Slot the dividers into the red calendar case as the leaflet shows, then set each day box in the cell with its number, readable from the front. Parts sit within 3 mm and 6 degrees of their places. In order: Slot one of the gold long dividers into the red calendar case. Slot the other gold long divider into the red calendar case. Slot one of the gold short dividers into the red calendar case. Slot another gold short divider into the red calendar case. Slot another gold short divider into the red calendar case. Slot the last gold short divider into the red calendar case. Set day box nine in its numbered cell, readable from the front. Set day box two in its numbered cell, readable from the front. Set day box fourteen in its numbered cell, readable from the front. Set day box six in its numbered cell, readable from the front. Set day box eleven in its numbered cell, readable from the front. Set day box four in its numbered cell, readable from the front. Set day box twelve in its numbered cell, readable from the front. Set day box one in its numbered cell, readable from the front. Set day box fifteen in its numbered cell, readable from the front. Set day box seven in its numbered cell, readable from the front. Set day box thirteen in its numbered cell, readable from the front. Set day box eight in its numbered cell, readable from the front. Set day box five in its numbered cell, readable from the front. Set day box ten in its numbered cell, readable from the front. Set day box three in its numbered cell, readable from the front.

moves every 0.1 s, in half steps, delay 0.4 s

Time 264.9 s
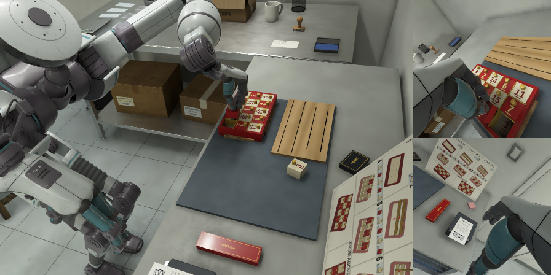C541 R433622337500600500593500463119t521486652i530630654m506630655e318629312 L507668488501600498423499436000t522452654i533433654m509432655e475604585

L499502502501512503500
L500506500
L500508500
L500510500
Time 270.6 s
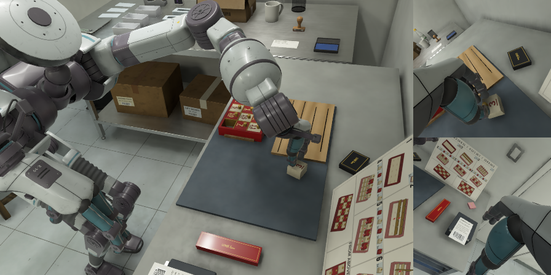C541 R433622337500600500593500463119t521486652i530630654m506630655e318629312 L546676426501600499450499414014t522459653i534425655m509424654e489605508

Lt500499500i500502500m500501500
Lt500496500i500506500m500505500
Lt500496500
Lt500496500i499507499m500505500
Lt500496500i499507499m500505500
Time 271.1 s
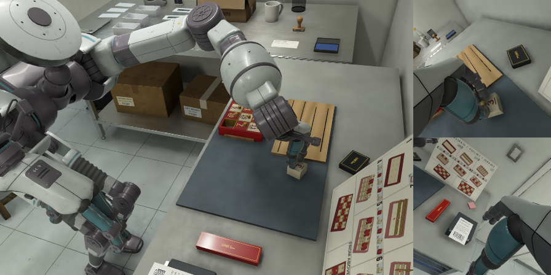C541 R433622337500600500593500463119t521486652i530630654m506630655e318629312 L546677426501600499450499414014t522459653i534425655m509424654e490607508

Lt500501500i500505500m500505500
Lt500499499i500499500m500501499
Lt500495498i500500499m500501498
Lt500492498i499500499
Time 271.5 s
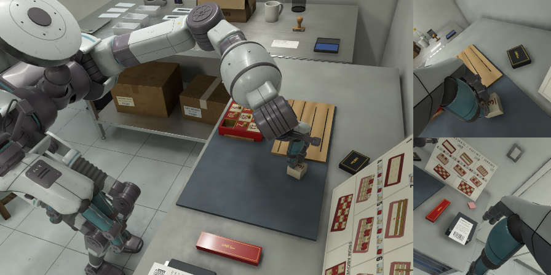C541 R433622337500600500593500463119t521486652i530630654m506630655e318629312 L546677426501600499450499414005t522456653i534431655m509429654e490607508

Lm499502499
Lm499503499
Li500502500
Li500503499m500504499
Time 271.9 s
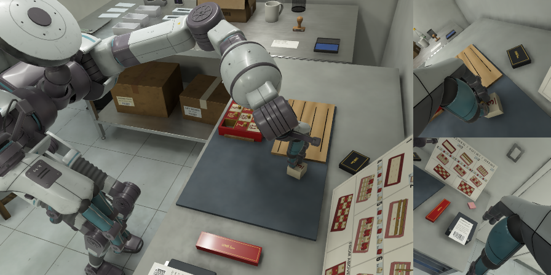C541 R433622337500600500593500463119t521486652i530630654m506630655e318629312 L546678426501600498450499414002t522455653i534434654m509431654e490607508

hold
Lt500496499i500502499m500503499
L500500500
L500492500
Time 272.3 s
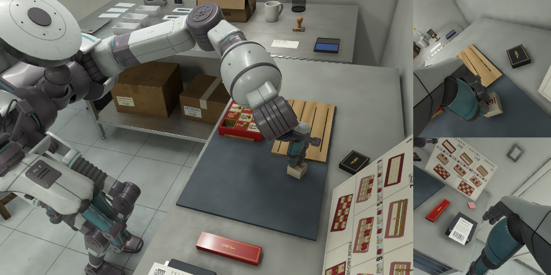C541 R433622337500600500593500463119t521486652i530630654m506630655e318629312 L546677426501600498450499414000t522453653i533434654m509431654e490607508

L500482500t500495499i499501500
L500460500500502500500m500503499e493476501
L496442503500504500500t500494498e490464502
L491436509500514500500i499503499m500504498
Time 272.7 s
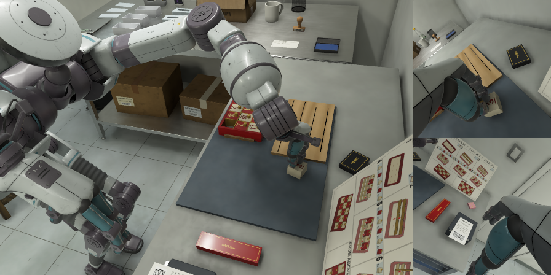C541 R433622337500600500593500463119t521486652i530630654m506630655e318629312 L546677426501600499450499414000t522453653i534435654m509431654e490607508

L485448517500526500500
L479470530501542498500
L470490539501556498500t500493498m500505498e499476599
L465500545500566500500e496480614
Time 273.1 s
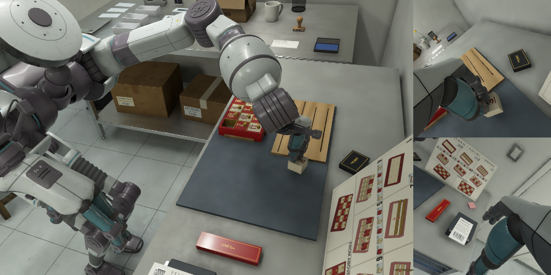C541 R433622337500600500593500463119t521486652i530630654m506630655e318629312 L546668426501600499448499415000t522453653i533434654m509431655e488601510

L464500547500568500500e492488623
L462500546500570500500e489498624
L462500546499570502500e493528630
L462500546499570502500e494550628
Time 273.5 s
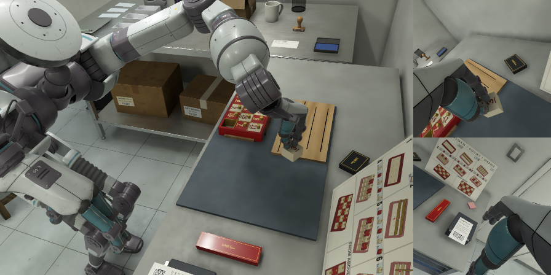C541 R433622337500600501593500463119t521486652i530630654m506630655e318629312 L542663431502600499426501432000t522453653i533434654m509431654e488596523

L465504550499570502500e485550628
L466500548499570502500e474538623
L464500547499570502500e468532613
L462500546499570502500
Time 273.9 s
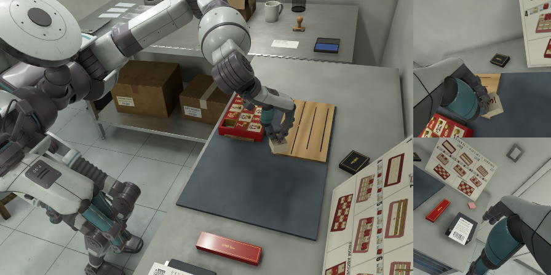C541 R433622337500600501593500463119t521486652i530630654m506630655e318629312 L534663441502600500403502477000t522453653i533434654m509431654e486596548

L462502546499570502500
L467502546498570504500
L467500546498570504500e462536579
L467500546498570504500e463530569
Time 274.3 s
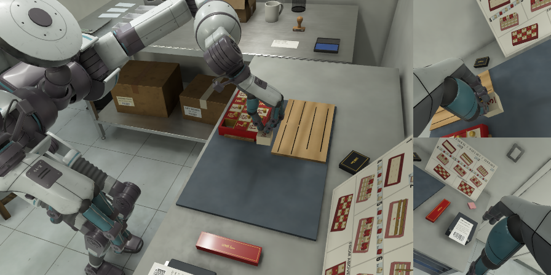C541 R433622337500600500593500463119t521486652i530630654m506630655e318629312 L526663451502600500404501527000t522453653i533434654m509431654e482604573

L465500545498570504500
L465500545500568504500
L467502546500568504500
L467502546500570504500e486526524
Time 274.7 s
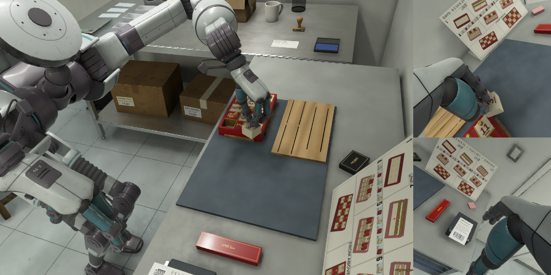C541 R433622337500600500593500463119t521486652i530630654m506630655e318629312 L519663460501600501429501571000t522453653i533434654m509431654e474612591

L468504544500568504500
L471512537501560503500
L477524529501548503500
L487524518502530505500
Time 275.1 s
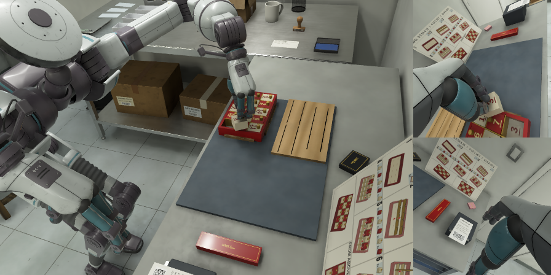C541 R433622337500600500593500463119t521486652i530630654m506630655e318629312 L511663470501600501472500596000t522453653i533434654m509431654e468620602

L493516510502516505500
L498508504
hold
hold
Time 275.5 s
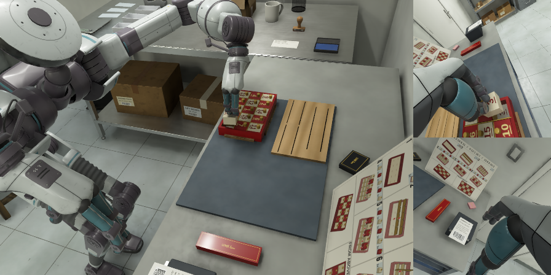C541 R433622337500600500593500463119t521486652i530630654m506630655e318629312 L505666478502600500515499599000t522453653i533434654m509431654e467625605

hold
L500502500500502500500
L498504499499504497500
L498506499499504497500
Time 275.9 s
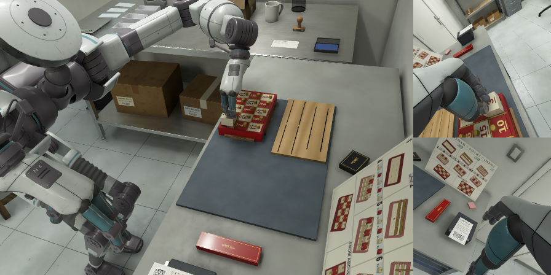C541 R433622337500600500593500463119t521486652i530630654m506630655e318629312 L504668479499600501522499598000t522453653i533434654m509431654e467626605

L500508500
L500510500
L500510500
L500510500
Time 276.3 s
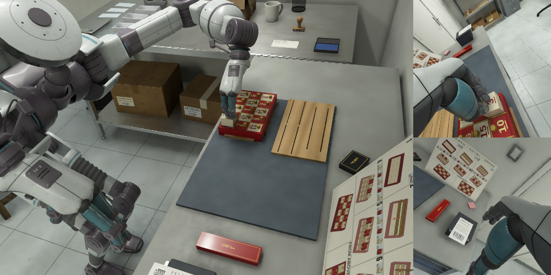C541 R433622337500600500593500463119t521486652i530630654m506630655e318629312 L504669479501600501524499597000t522453653i533434654m509431654e467626605

L500510500
L500510500e501498503
L500510500e501498503
L500510500e499500502
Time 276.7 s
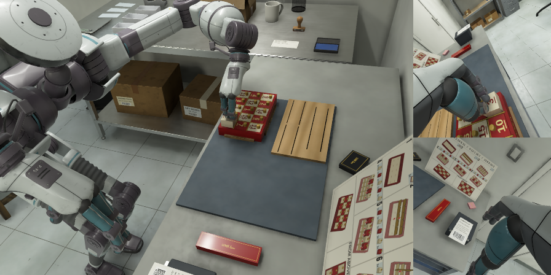C541 R433622337500600500593500463119t521486652i530630654m506630655e318629312 L504671479501600501524499597000t522453653i533434654m509431654e467627605

L500512500e499502502
L502510501
L502510501
L500510500
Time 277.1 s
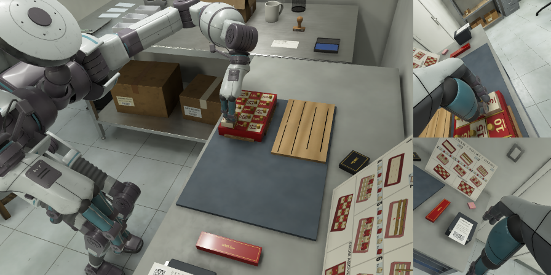C541 R433622337500600500593500463119t521486652i530630654m506630655e318629312 L503673479500600501524499597000t522453653i533434654m509431654e467627605

L500510500
L500510500
L500510500
L500508500
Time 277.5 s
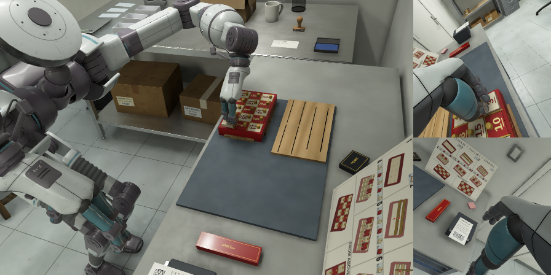C541 R433622337500600500593500463119t521486652i530630654m506630655e318629312 L504675479501600501524499597000t522453653i533434654m509431654e467628605

L500504500
hold
hold
Lt500497500i500501500m499503499
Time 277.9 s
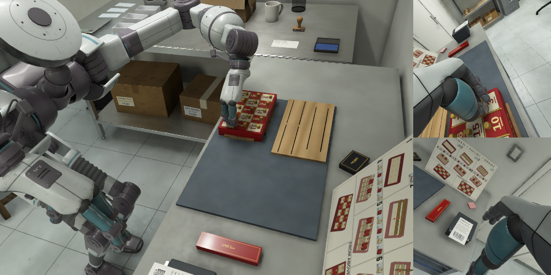C541 R433622337500600500593500463119t521486652i530630654m506630655e318629312 L504677479501600501524499597000t522453653i533434654m509431654e467629605

Lt500499500i500500501m500501500
Lt500501500i500499500m500499500
hold
L500504500t500501499i500498499m500499499
Lt500502500i500498500m500498500
Lt500506500i500494500m500494500
Lt500508500i500490500m500493500
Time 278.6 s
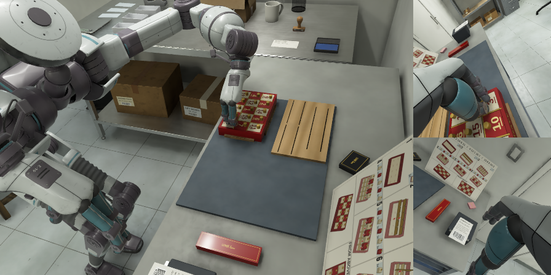C541 R433622337500600500593500463119t521486652i530630654m506630655e318629312 L504677479501600501524499597001t522454653i533434655m509431655e467629605

Lt500508500i500490500m500494500
Lt500506501i500492501m500498501
L500498500i501495501
L500494500m500501500
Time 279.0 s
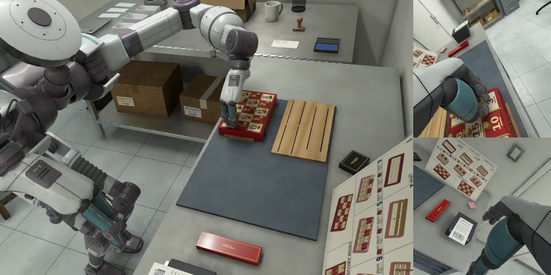C541 R433622337500600500593500463119t521486652i530630654m506630655e318629312 L504677479501600501524499597004t522455652i533432654m509428654e467629605

L501480503t500500501i501500501m500501500
L502458505500498500500t500497500i500503500
L503438517500490500500t500502500i500498500m500494500e486478511
L508424535500480500500t500507500i500493500m500491500e470474530
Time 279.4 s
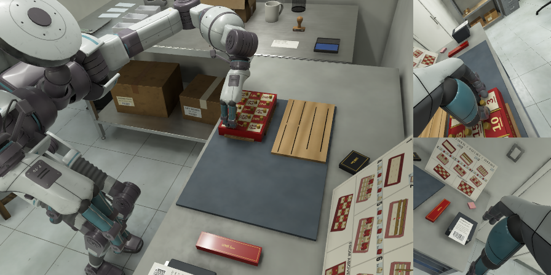C541 R433622337500600500593500463119t521486652i530630654m506630655e318629312 L504677479501600501524499597019t522462653i533422654m509424655e467629605

L514418558500466500500t500511500i500490500m500488500
L518420578500456500500t500511500i500489500m500489500
L521426590500448500500t500509500i500492500m500491500
L523432595500444500500m500495500
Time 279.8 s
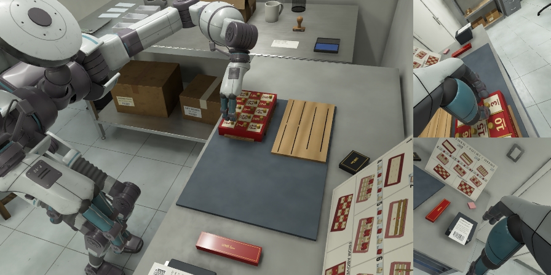C541 R433622337500600500593500463119t521486652i530630654m506630655e318629312 L504670481500600501521499598019t522462653i534422655m509423655e466626606

L526442597500442500500
L526462597502442501500
L524478589502448501500
L520492574502456501500
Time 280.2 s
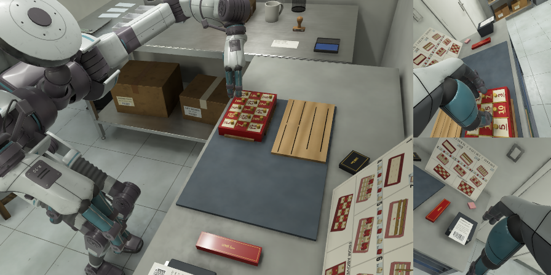C541 R433622337500600500593500463119t521486652i530630654m506630655e318629312 L508651498500600500486500599047t521476654i534408655m509408655e452625620

L513498551503470499500
L508500526503484499500
L505500509503494499500
hold
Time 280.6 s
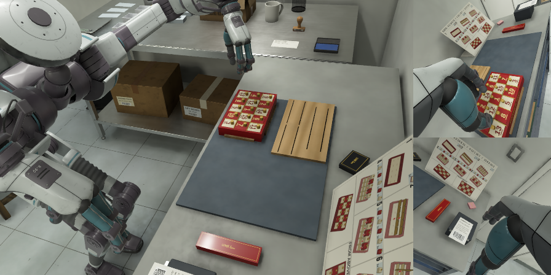C541 R433622337500600500593500463119t521486652i530630654m506630655e318629312 L513644516499600500452500588050t521477654i534407655m509407655e443628627

L500502500
L500502500500500500500
hold
L500500500
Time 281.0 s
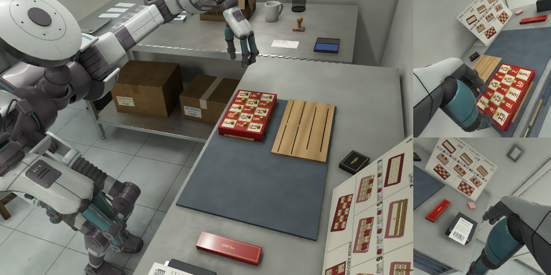C541 R433622337500600500593500463119t521486652i530630654m506630655e318629312 L515643523499600500439499579050t521477654i534407655m509407655e439630630

hold
hold
hold
hold
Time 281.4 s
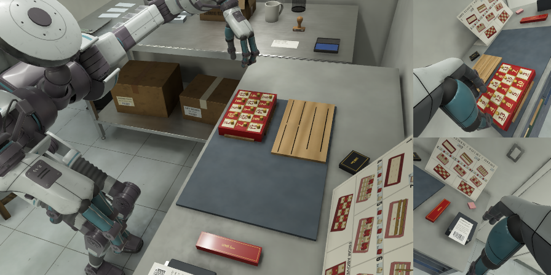C541 R433622337500600500593500463119t521486652i530630654m506630655e318629312 L515644523499600501439499579050t521477654i534407655m509407655e439630630

hold
hold
hold
hold
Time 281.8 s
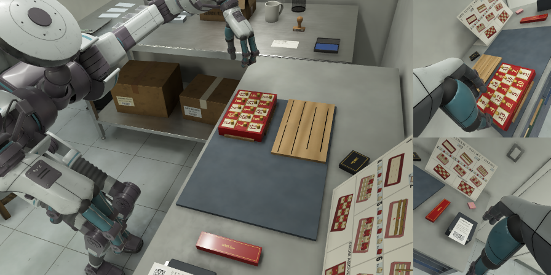C541 R433622337500600500593500463119t521486652i530630654m506630655e318629312 L515644523499600501439499579050t521477654i534407655m509407655e439630630

hold
hold
hold
hold
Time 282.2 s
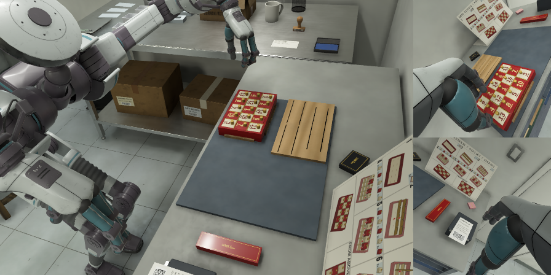C541 R433622337500600500593500463119t521486652i530630654m506630655e318629312 L515644523499600501439499579050t521477654i534407655m509407655e439630630

done
